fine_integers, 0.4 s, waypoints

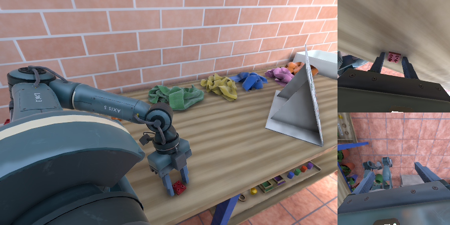R 330 -301 278, 0 0 -100, 0 -100 0, 110. L 261 275 15, 3 -34 -94, 100 8 0, 47. Base. Head 54 34. Camera 81 71 446, 49 67 -57, 81 -59 0
32978,-30116,27788,-31408,17,4,11000,26137,27475,1481,19411,21045,-3411,4721,0,0,0,9400,6013

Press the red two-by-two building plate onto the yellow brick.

32983,-30119,27781,-31410,21,4,11000,26132,27448,1451,19407,21052,-3411,103,-5,-3,1,9393,6012
